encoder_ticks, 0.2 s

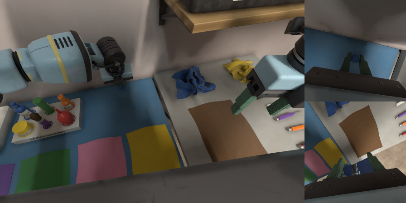R joints 131 64 -73 142 114 -102 89, 314 -250 232, 1 0 -100, -15 -99 0, 70. L joints 117 17 -102 79 -104 73 -106, 609 76 23, 24 5 -97, 13 -99 -2, 24. Torso joints 368. Base. Head -8 56. Camera 198 -10 477, 55 -8 -83, -14 -99 0
3543,2780,1215,3659,3346,885,3061,70,3378,2238,887,2951,861,2883,839,24,368,0,0,2048,1957,2685

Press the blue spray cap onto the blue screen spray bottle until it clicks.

3542,2779,1214,3659,3344,886,3062,70,3408,2267,898,3005,877,2911,859,1,369,0,0,2048,1956,2684
